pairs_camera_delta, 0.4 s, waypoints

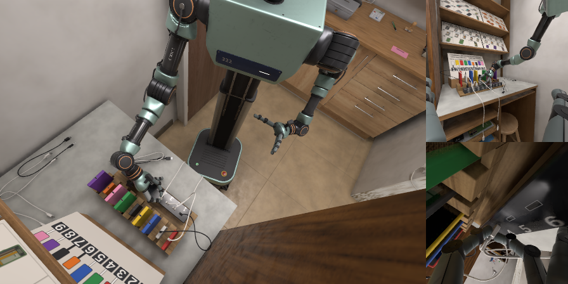R -236 240 887, 46 72 52, 6 -60 79, 51, tips 0 -16 144, 12 103 129, -12 1 140. L 230 -44 944, -91 12 -40, -30 -86 42, 126, tips 0 96 132, 12 -103 128, -12 -103 128. Base. Camera 1848, 12 -42 -90

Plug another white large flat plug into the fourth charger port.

R: position x=-2 y=+2 z=+0 rotation rx=+0.2 ry=-0.2 rz=+0.4 grip=-17 thumb thumb_x=+0 thumb_y=+8 thumb_z=-1 index index_x=+0 index_y=+2 index_z=-2 middle middle_x=+0 middle_y=-11 middle_z=-6 | L: position x=-1 y=+1 z=+0 rotation rx=+0.1 ry=+0.1 rz=+0.0 thumb thumb_x=+0 thumb_y=+0 thumb_z=+0 index index_x=+0 index_y=+0 index_z=+0 middle middle_x=+0 middle_y=+0 middle_z=+0 | base forward=+0 left=+0 turn_left=+0.0
